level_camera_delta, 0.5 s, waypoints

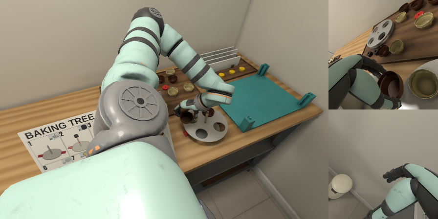R 575 229 -424, 0 100 0, 92 0 39, 81, tips 13 -10 103, 18 89 104, 3 90 105. L 81 508 405, 0 100 1, 91 0 -41, 52, tips 13 -6 105, 18 -71 106, 4 -71 106. Base. Head 67 48. Camera 613, -2 75 66, 100 2 0

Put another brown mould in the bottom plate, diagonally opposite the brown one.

R500501499500500500500 L566521455499516500485t500494500i500503500m500503500 B500500500
